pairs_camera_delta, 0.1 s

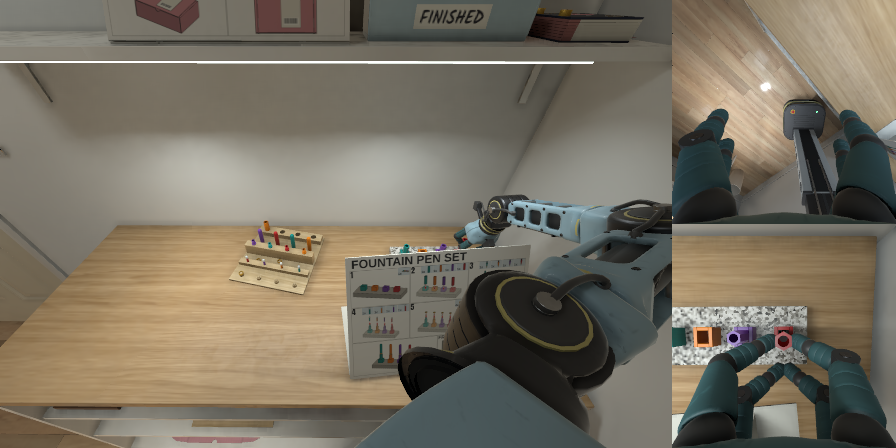R 409 70 807, 0 48 88, 100 0 1, 10, tips 19 -14 130, 19 13 130, -19 5 130, -19 -5 130. L -478 170 257, 0 75 66, 70 -47 54, 112, tips 19 66 131, 19 -66 131, -19 -66 131, -19 66 131. Base. Head -46 41. Camera 683, 0 -75 -66

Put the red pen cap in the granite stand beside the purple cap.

R: position x=+0 y=+0 z=+1 grip=-10 thumb thumb_x=+0 thumb_y=+10 thumb_z=-5 index index_x=+0 index_y=-17 index_z=-9 middle middle_x=+0 middle_y=-18 middle_z=-10 ring ring_x=+0 ring_y=+18 ring_z=-10 | L: position x=+0 y=+0 z=+0 | base forward=+0 left=+0 turn_left=+0.0 | head pan=+0.1 tilt=+0.0
